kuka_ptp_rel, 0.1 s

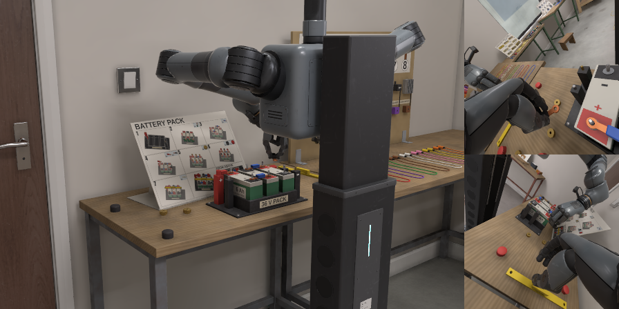R joints 34 111 -57 113 144 -60 -97, 379 -401 152, 0 -1 -100, 1 100 -1, 26, tips 16 26 123, 25 68 124, 6 68 125, -13 41 66. L joints 87 30 -91 107 109 -41 -41, 373 -149 129, 1 0 -100, 52 85 0, 9, tips 16 -34 124, 25 -58 125, 6 -59 125, -13 -42 57. Torso joints 697. Base. Camera -1000 1084 538, 78 -59 -22, -61 -80 0

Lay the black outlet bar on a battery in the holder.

R: PTP_REL {A1 0.03, A2 0.00, A3 0.03, A4 0.06, A5 -0.06, A6 0.01, A7 0.11}
R: GRIP(25.4)
L: PTP_REL {A1 -0.68, A2 -0.46, A3 2.01, A4 0.48, A5 2.43, A6 -5.10, A7 -6.17}
L: GRIP(0.0)
